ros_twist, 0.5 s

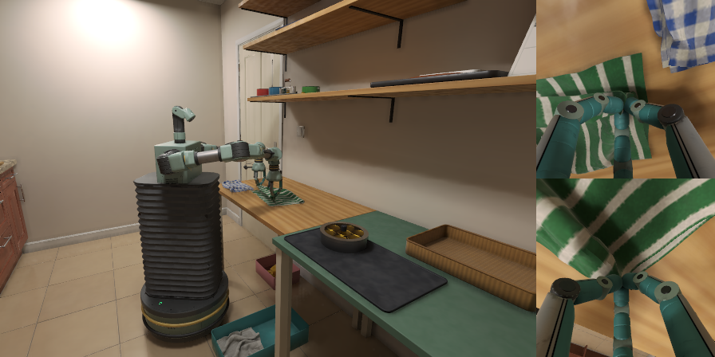R 570 21 63, 3 2 -100, 64 -77 1, 2, tips 0 -13 142, 7 -1 146, -7 -2 145. L 451 279 62, 0 0 -100, -68 73 0, 2, tips 0 6 146, 10 -6 141, -5 -9 146. Base. Camera 632 -1552 546, -6 97 -24, 100 7 1

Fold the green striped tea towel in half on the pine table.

right_twist: {linear: {x: -0.015, y: -0.008, z: -0.016}, angular: {x: -0.02, y: 0.02, z: 0.02}}
right_gripper: {position: 0.017}
right_thumb: {thumb_x: 0.000, thumb_y: 0.000, thumb_z: 0.000}
right_index: {index_x: 0.000, index_y: 0.000, index_z: 0.000}
right_middle: {middle_x: 0.000, middle_y: 0.000, middle_z: 0.000}
left_twist: {linear: {x: -0.017, y: -0.007, z: -0.016}, angular: {x: 0.00, y: 0.00, z: 0.02}}
left_gripper: {position: 0.015}
left_thumb: {thumb_x: 0.000, thumb_y: 0.000, thumb_z: 0.000}
left_index: {index_x: 0.000, index_y: 0.000, index_z: 0.000}
left_middle: {middle_x: 0.000, middle_y: 0.000, middle_z: 0.000}
cmd_vel: {linear: {x: 0.000, y: 0.000}, angular: {z: 0.000}}
